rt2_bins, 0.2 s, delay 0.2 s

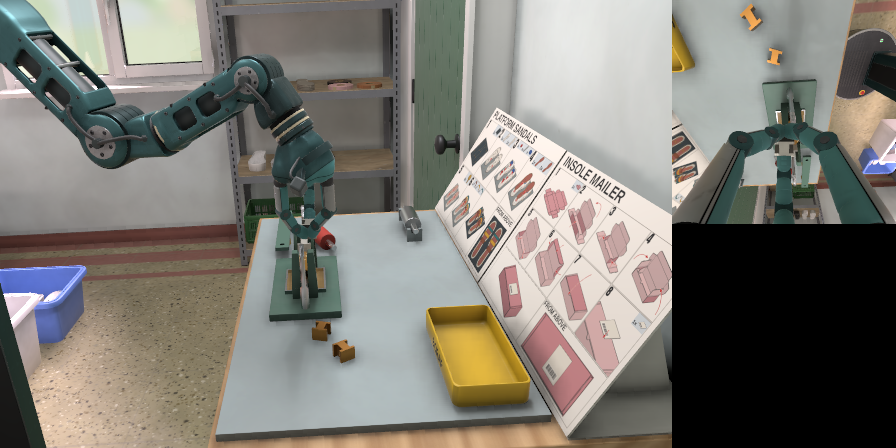R 598 -129 1069, 0 17 -99, -85 52 9, 15, tips 0 -6 153, 6 4 153, -29 17 152. Base. Camera 650 -986 1413, -1 93 -37, 100 -1 -4

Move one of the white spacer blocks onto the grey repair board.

0 128 96 111 127 128 104 254 128 128 128 128 128 128 128 128 128 128 128 128
